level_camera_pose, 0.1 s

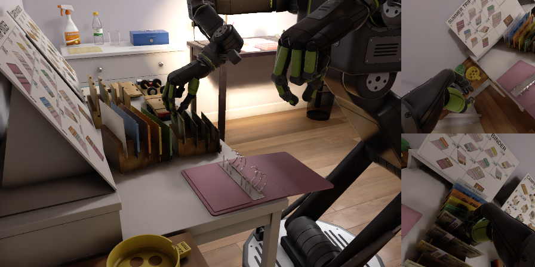R -58 308 833, -18 98 -7, -93 -19 -30, 0, tips 16 46 122, 21 58 126, 3 58 126, -10 40 66, -21 39 59. L 150 153 488, 0 100 0, 97 0 25, 11, tips 15 -34 124, 24 -60 125, 6 -61 125, -10 -40 66, -22 -39 59. Base. Camera 418, 0 41 91, 100 0 0
R486577458482598493407481470000t500500500i500500500m500500500r500500500l500500500 L537538372500600500597500525011t500500500i500500500m500500500r500500500l500500500 B500500500

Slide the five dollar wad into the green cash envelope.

R486569458482598494407481470000t503516492i500492497m501494498 Lr500500499
